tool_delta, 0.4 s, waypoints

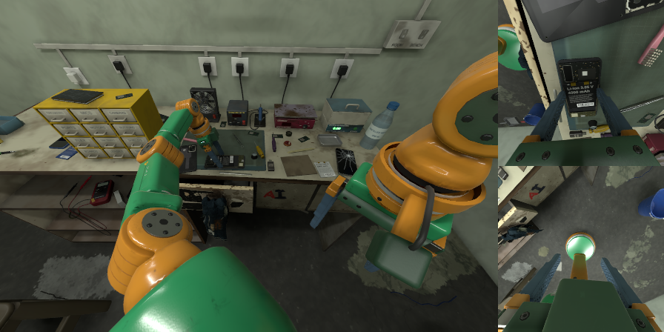R 148 273 91, 0 100 0, 70 0 -71, 80. L -114 468 472, 31 95 3, -4 -2 100, 61. Camera 492, 0 74 68, 100 0 0

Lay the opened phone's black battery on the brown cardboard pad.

R500501500 L500500500500500500510
